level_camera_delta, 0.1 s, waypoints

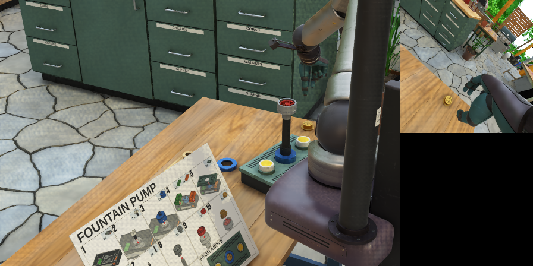R 297 854 1726, 1 100 -1, 37 0 93, 44, tips 15 17 124, 24 76 126, 6 76 125, -10 40 66, -21 39 59. Base. Camera 1017, -2 50 86, 100 4 0

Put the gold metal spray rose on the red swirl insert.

R511576529503500499501t500500500i500500500r500500500l500500500 B500500500
